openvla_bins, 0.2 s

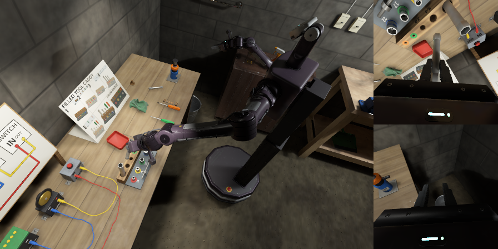R 214 -599 1592, -72 -12 69, 62 -58 54, 30. L -271 108 997, -66 19 73, -70 19 -68, 17. Base. Camera 1100, 13 -60 -79

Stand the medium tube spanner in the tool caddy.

128 128 128 128 128 128 70 123 135 124 148 124 108 0 128 128 128
